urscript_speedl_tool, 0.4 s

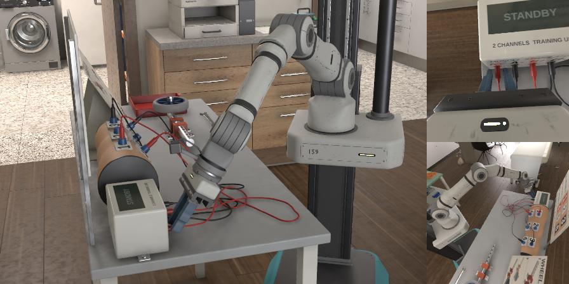R -94 572 1121, -53 83 -15, -26 1 96, 24. Base. Camera 624, -1 33 94, 100 3 0

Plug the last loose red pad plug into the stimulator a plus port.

speedl(in_tool([-0.008, -0.001, -0.123, 0.00, 0.00, 0.00]), a=5)
rq_move(118)
set_base([0.000, 0.000, 0.000])
